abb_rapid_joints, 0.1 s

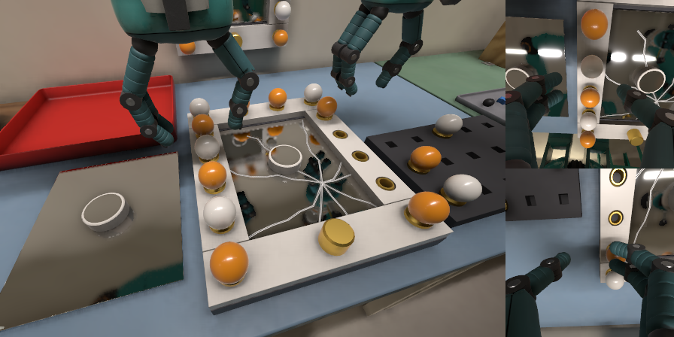R joints 67 59 -52 99 -102 93 135, 481 -237 102, -1 1 -100, -11 99 1, 45, tips 0 -31 145, 12 31 146, -12 31 147. L joints 91 36 -78 103 -96 83 2, 405 14 101, 0 0 -100, 10 -99 0, 64, tips 0 41 146, 12 -40 147, -12 -40 147. Torso joints 470. Base. Head -9 46. Camera 187 -13 241, 69 -11 -72, -16 -99 0
T_ROB_R: MoveAbsJ [67.4,58.7,-52.2,98.9,-101.6,93.3,134.5], vmax, fine, tool0;
T_ROB_R: g_MoveTo 45.2;
T_ROB_R: Set_thumb [0.0,-31.5,145.4];
T_ROB_R: Set_index [11.5,30.8,146.2];
T_ROB_R: Set_middle [-11.5,30.9,146.5];
T_ROB_L: MoveAbsJ [91.3,36.0,-78.4,103.0,-96.0,83.5,2.0], vmax, fine, tool0;
T_ROB_L: g_MoveTo 63.6;
T_ROB_L: Set_thumb [0.0,40.9,145.8];
T_ROB_L: Set_index [11.5,-39.8,146.6];
T_ROB_L: Set_middle [-11.5,-39.8,146.6];
Set_torso [469.9];
Set_base [0.0,0.0,0.0];
Set_head [-9.2,45.8];

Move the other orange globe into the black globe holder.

T_ROB_R: MoveAbsJ [69.8,53.2,-53.7,95.5,-103.3,93.8,136.7], vmax, fine, tool0;
T_ROB_R: g_MoveTo 45.7;
T_ROB_R: Set_thumb [0.0,-31.8,145.4];
T_ROB_R: Set_index [11.5,31.0,146.1];
T_ROB_R: Set_middle [-11.5,31.4,146.4];
T_ROB_L: g_MoveTo 64.2;
T_ROB_L: Set_thumb [0.0,40.6,145.8];
T_ROB_L: Set_index [11.5,-40.1,146.7];
T_ROB_L: Set_middle [-11.5,-40.1,146.7];
Set_base [-0.1,-0.1,0.0];
